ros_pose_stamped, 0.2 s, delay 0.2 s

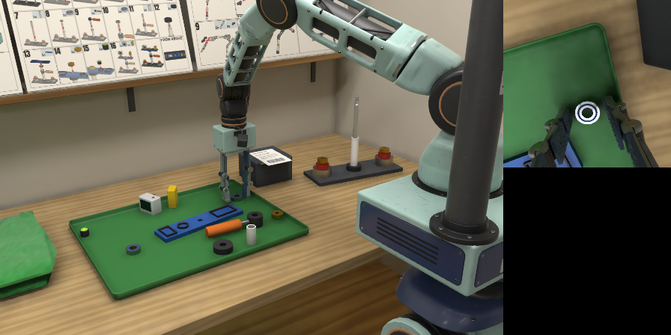R 605 105 27, 0 0 -100, -2 -100 0, 46. Base. Camera -451 705 568, 79 -49 -36, -53 -85 -2
pose: {position: {x: 0.6046, y: 0.1048, z: 0.0274}, orientation: {x: -1.000, y: 0.009, z: 0.000, w: 0.002}}
gripper: {position: 0.0464}
base: {forward: 0.0000, left: 0.0000, turn_left: 0.000}

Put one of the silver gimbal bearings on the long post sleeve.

pose: {position: {x: 0.6038, y: 0.1049, z: 0.0273}, orientation: {x: -1.000, y: 0.006, z: -0.003, w: 0.001}}
gripper: {position: 0.0264}
